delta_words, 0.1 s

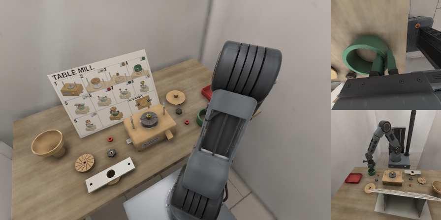R 229 620 451, 0 100 0, 51 0 -86, 11. Base. Camera 662, 0 76 65, 100 0 0

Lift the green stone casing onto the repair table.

R left 1 down 1 near 1 open 23 B500500500
